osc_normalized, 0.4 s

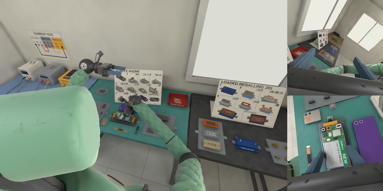R 682 223 50, -2 49 -87, 100 3 -1, 67. L 688 189 465, 21 -97 -12, -91 -24 33, 110. Base. Camera 50 -183 916, 70 26 -67, 32 -95 -4

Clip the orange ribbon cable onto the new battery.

[0.003, -0.004, 0.035, -0.007, -0.016, 0.000, -0.21, 0.000, 0.000, 0.000, 0.000, 0.000, 0.000, -1.00, 0.000, 0.000, 0.000]
